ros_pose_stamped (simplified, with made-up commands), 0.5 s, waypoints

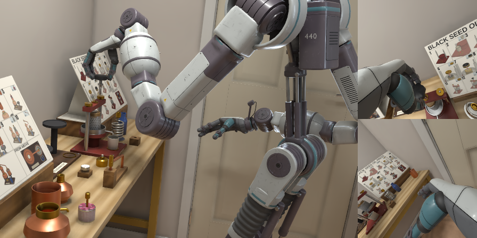R 390 -165 68, 37 83 -42, 87 -46 -16, 119, tips 21 -14 152, 30 130 154, 6 130 154. L 672 222 299, 1 -1 -100, -76 -65 0, 44, tips 22 -25 153, 34 -89 155, 9 -89 155. Base. Camera -663 1419 634, 59 -76 -26, -77 -63 11
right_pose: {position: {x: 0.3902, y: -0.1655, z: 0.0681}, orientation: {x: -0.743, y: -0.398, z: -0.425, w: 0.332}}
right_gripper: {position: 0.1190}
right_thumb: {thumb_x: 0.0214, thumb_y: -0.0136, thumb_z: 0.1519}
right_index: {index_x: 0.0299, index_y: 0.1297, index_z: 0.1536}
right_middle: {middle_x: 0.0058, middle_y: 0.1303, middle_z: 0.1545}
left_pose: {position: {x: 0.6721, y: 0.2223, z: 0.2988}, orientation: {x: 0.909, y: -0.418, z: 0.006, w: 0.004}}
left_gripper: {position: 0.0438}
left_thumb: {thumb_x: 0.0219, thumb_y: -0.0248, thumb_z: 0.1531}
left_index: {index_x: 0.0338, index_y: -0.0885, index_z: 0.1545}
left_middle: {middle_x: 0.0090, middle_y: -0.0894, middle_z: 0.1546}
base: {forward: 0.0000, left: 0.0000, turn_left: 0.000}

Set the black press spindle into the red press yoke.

right_pose: {position: {x: 0.3899, y: -0.1661, z: 0.0679}, orientation: {x: -0.742, y: -0.397, z: -0.425, w: 0.332}}
right_thumb: {thumb_x: 0.0212, thumb_y: -0.0135, thumb_z: 0.1519}
right_index: {index_x: 0.0300, index_y: 0.1295, index_z: 0.1536}
right_middle: {middle_x: 0.0057, middle_y: 0.1302, middle_z: 0.1545}
left_pose: {position: {x: 0.6779, y: 0.2410, z: 0.2796}, orientation: {x: 0.923, y: -0.386, z: 0.001, w: -0.001}}
left_gripper: {position: 0.0291}
left_thumb: {thumb_x: 0.0229, thumb_y: -0.0426, thumb_z: 0.1499}
left_index: {index_x: 0.0327, index_y: -0.0801, index_z: 0.1535}
left_middle: {middle_x: 0.0087, middle_y: -0.0813, middle_z: 0.1523}
base: {forward: 0.0000, left: 0.0000, turn_left: -0.001}
